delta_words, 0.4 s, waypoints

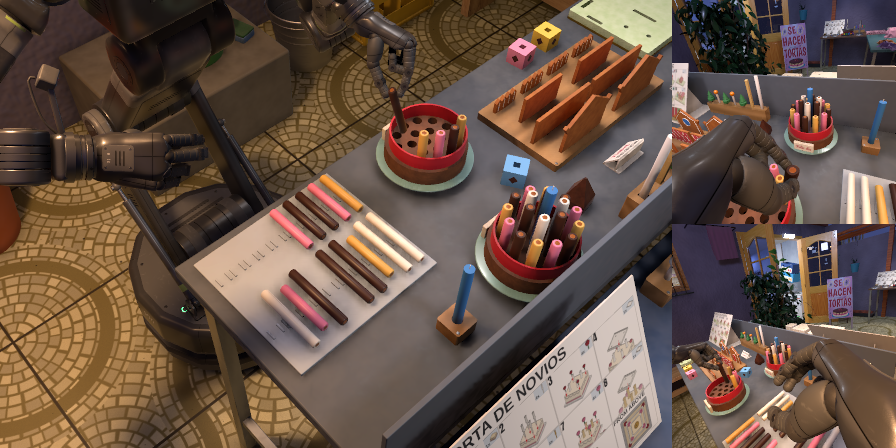R -216 775 748, 47 61 64, 88 -28 -37, 24, tips 15 27 124, 23 66 126, 7 66 125, -10 40 66, -21 39 60. L 101 893 993, 7 82 -56, -97 19 15, 4, tips 15 -31 124, 16 -56 125, 6 -45 62, -10 -43 56, -22 -41 51. Base. Camera 1932, 0 79 62, 100 0 0

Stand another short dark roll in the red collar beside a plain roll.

R right 0 tipaway 0t500500500i500500500m500499500l500500500 L right 34 up 18 away 17 tipnear 6 ccw 12 tipleft 11 close 4t501490497i502509496m500501500r500500500l500500500 B500500500
